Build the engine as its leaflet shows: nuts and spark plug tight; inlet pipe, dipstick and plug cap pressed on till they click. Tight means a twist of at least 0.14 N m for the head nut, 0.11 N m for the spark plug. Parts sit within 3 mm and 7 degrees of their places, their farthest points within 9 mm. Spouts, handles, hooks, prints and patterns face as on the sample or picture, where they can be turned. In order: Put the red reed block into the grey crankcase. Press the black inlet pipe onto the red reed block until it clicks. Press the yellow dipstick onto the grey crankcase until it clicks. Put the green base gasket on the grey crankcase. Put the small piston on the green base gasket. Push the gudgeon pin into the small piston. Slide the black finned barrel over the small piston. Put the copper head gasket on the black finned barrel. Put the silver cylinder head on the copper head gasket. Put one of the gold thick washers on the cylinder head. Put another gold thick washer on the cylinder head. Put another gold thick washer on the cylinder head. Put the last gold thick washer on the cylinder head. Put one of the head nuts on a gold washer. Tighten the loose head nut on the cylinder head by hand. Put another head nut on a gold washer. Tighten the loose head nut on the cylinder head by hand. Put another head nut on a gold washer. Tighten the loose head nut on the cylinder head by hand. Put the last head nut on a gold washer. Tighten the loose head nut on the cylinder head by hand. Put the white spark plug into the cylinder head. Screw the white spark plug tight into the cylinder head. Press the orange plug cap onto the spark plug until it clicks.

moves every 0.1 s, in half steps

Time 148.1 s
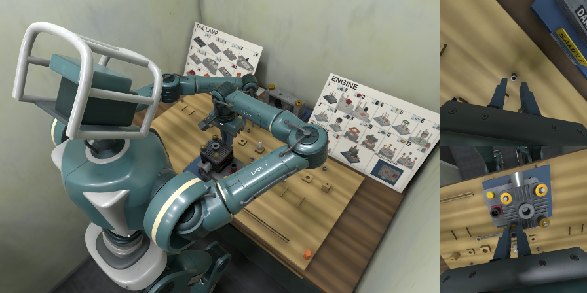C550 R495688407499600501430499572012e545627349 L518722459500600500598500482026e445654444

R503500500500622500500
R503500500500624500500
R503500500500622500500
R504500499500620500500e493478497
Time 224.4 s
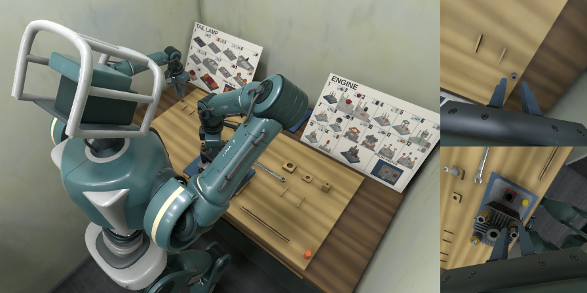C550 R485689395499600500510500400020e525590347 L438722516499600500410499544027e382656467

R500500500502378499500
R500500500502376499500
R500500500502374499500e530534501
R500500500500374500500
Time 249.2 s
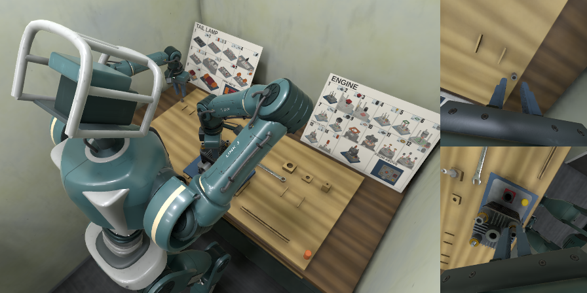C550 R485690395499600501497501400012e527593347 L438722516499600500410499544027e382655467

R501498502500528500500
R501498502500558500500
R501498502501570502500
R501498502501568502500
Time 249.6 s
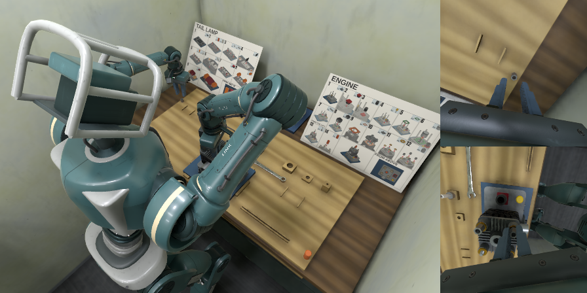C550 R485690395499600501459500409012e524590347 L438722516499600500410499544027e383655467

R501498502500544500500
hold
hold
hold
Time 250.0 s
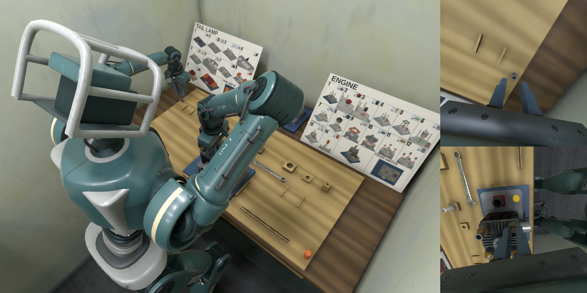C550 R485690395499600501447500415012e522589348 L438722516499600500410499544027e383655467

R501498502500466500510
R501498502502430499508
R502500499502400499500
R499502498500384500500
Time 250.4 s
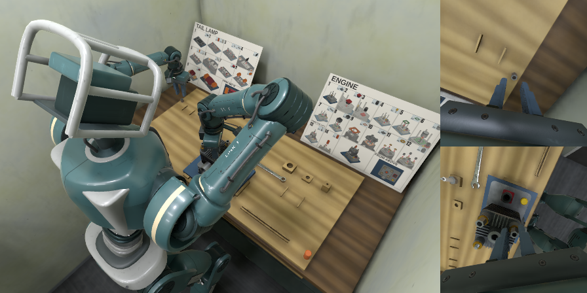C550 R485689395499600501497501400020e527592347 L438722516499600500410499544027e383655467

R499502498499376498500
R500500500500374497500e528534502
R500500500502374499500
R500500500500374500500
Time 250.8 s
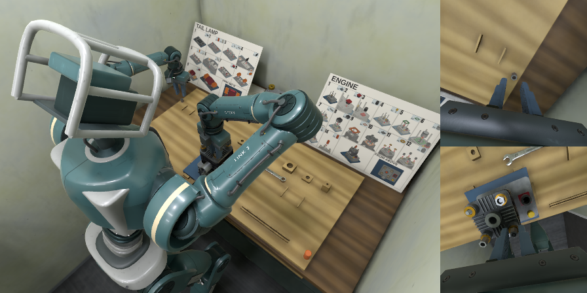C550 R485689395499600501576501435020e534600347 L438722516500600500410499544027e383655467

R500502500500374500500e521532502
R500500500502384499500
R499500498502424499500
R500500500
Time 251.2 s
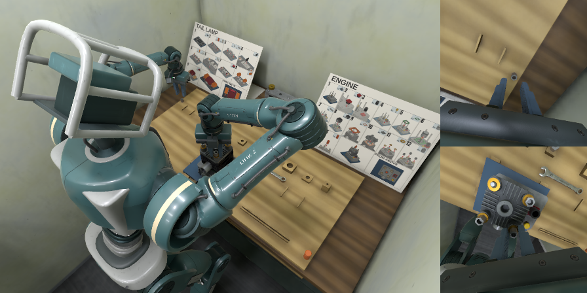C550 R485689395499600501600501497020e537606347 L438722516499600500410499544027e382655467

hold
hold
R500500500500500500480
hold
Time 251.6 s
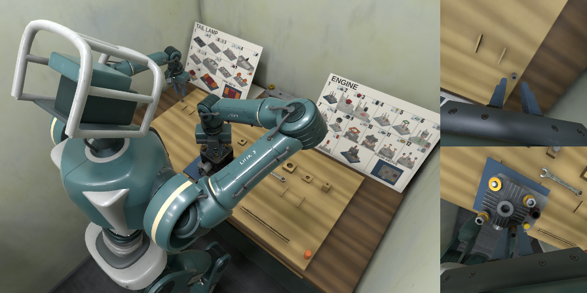C550 R485689395499600501600501497013e537606348 L438722516499600500410499544027e382655467

hold
hold
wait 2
R500500500498548501500
R500500500498590501500
